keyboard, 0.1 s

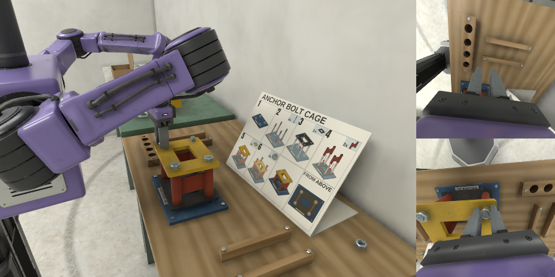R -147 376 765, 0 100 0, -47 0 88, 23. L -173 326 1018, 0 100 0, 93 0 37, 20. Base. Camera 538, 0 43 90, 100 1 0

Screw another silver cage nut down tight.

R> e12 x23
